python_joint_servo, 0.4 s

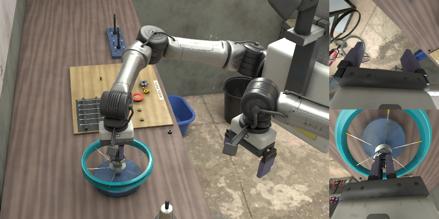R joints 106 33 -108 76 -75 84 -19, 632 -226 968, 1 1 -100, 86 -51 0, 12. L joints 122 32 -98 94 118 -97 62, 501 135 1140, 0 0 -100, 0 -100 0, 94. Torso joints 224. Base. Camera 1157 561 1830, -54 -60 -60, -77 64 5
right.servo_j([1.843, 0.572, -1.878, 1.319, -1.310, 1.471, -0.333])
right.gripper.move(0.012)
left.servo_j([2.134, 0.558, -1.712, 1.644, 2.057, -1.698, 1.083])
left.gripper.move(0.094)
torso.move(0.224)
base.move(0.000, 0.000, 0.000)

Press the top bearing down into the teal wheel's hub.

right.servo_j([1.858, 0.571, -1.873, 1.314, -1.306, 1.492, -0.336])
left.servo_j([2.135, 0.557, -1.712, 1.640, 2.058, -1.700, 1.082])
